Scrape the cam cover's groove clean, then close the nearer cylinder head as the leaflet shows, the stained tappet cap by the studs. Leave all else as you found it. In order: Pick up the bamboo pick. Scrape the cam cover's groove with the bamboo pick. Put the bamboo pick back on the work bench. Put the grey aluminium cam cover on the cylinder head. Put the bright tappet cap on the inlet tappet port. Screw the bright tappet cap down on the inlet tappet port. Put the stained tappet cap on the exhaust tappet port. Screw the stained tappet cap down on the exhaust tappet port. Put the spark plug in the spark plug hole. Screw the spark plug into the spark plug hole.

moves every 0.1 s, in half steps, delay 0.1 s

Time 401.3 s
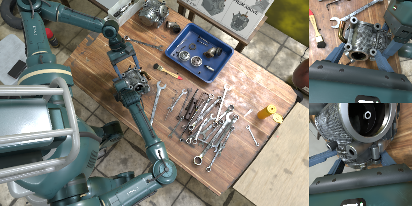C572 R461763353466578552538562431082e510714255 L476751367530582451415500448082e387686403

R497498498
R495498497
hold
hold
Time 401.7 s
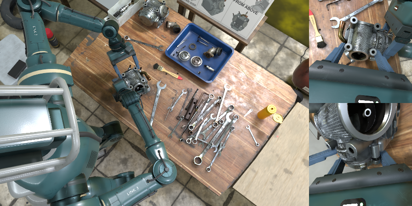C572 R461763352465578552538562431082e510714255 L476751367530582451415500448082e387686403

hold
R499498497
R497498496
R497498498
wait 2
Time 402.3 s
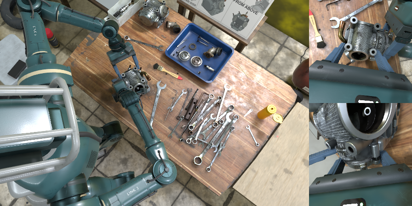C572 R460763352465578552538562431082e510714255 L476751367530582451415500448082e387686403

hold
R491500495
R483500490501500498500
R479500488
R481502489501500498500
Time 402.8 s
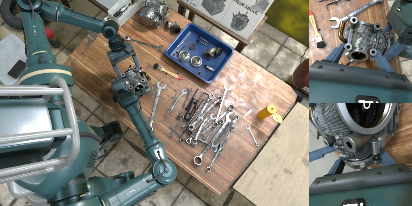C572 R458763351466578552538562431082e510714255 L476751367530582451415500448082e387686403

R488502493
R495500497
hold
hold
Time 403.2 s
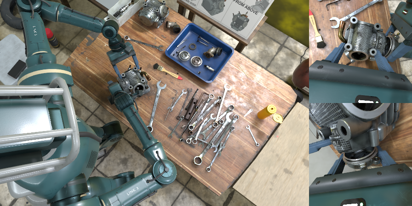C572 R456763350466578552538562432082e510714255 L476751367530582451415500448082e387686403

R511498501507498492500
R520498505512496484500
R520500505513498482500
R517498507509500484500e504488500
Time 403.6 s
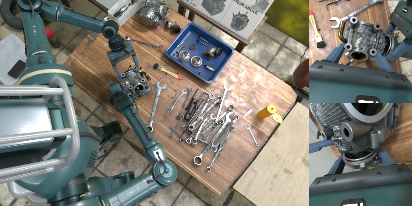C572 R458763350470578555543563435082e510714254 L476751367530582451415500448082e387686403

R514498508505500491500e503488502
R512500507502500497500
R509504505
R509508505
